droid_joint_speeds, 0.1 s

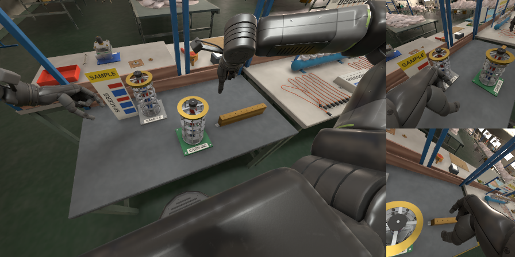R joints 131 58 -121 125 72 -85 97, 428 -284 364, 0 0 -100, 84 -54 0, 32, tips 15 15 124, 15 79 125, 6 44 74, -10 40 66, -21 39 59. L joints 62 53 -45 98 96 -71 16, 483 182 341, -25 -44 -87, -87 50 0, 28, tips 15 -17 124, 15 -77 125, 6 -44 74, -10 -40 66, -22 -39 60. Torso joints 340. Base. Head -21 54. Camera 65 -26 681, 53 -21 -82, -36 -93 0

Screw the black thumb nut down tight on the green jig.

done
